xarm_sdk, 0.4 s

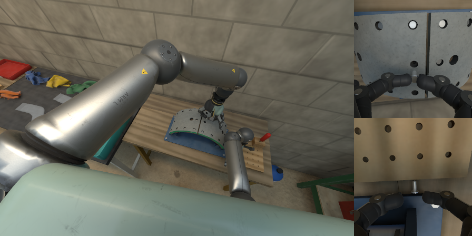R 472 -279 829, 2 -1 -100, -99 11 -2, 23, tips 0 -21 129, 23 102 129, 0 19 131, -23 103 129. L 548 -87 1044, -1 11 -99, 24 97 10, 5, tips 0 14 129, 23 -85 141, 0 -9 131, -23 -86 141. Base. Head 10 56. Camera 126 11 1645, 55 10 -83, 17 -98 0
right.set_servo_cartesian([471.7, -278.8, 828.5, -179.0, -0.7, -96.6])
right.set_gripper_position(156)
right.move_thumb(0.0, -21.4, 129.0)
right.move_index(23.0, 102.2, 129.3)
right.move_middle(0.0, 19.5, 130.8)
right.move_ring(-23.0, 102.6, 129.2)
left.set_servo_cartesian([548.2, -87.2, 1044.3, 174.0, -1.9, 166.5])
left.set_gripper_position(36)
left.move_thumb(0.0, 13.9, 129.2)
left.move_index(23.0, -85.1, 141.2)
left.move_middle(0.0, -9.1, 130.8)
left.move_ring(-23.0, -85.5, 141.0)
base.move(0.0, 0.0, 0.0)
head.move(9.9, 56.0)

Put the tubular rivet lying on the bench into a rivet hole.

right.set_servo_cartesian([471.5, -279.0, 828.7, -179.0, -0.8, -96.6])
right.set_gripper_position(157)
right.move_thumb(0.0, -21.6, 128.9)
right.move_middle(0.0, 19.1, 130.7)
right.move_ring(-23.0, 102.8, 129.5)
left.set_servo_cartesian([550.3, -86.8, 1029.6, 173.9, -2.2, 157.4])
left.set_gripper_position(0)
left.move_thumb(0.0, 10.9, 127.0)
left.move_index(23.0, -84.7, 141.4)
left.move_middle(0.0, -3.6, 127.7)
left.move_ring(-23.0, -86.1, 140.9)
base.move(0.1, -0.1, 0.0)
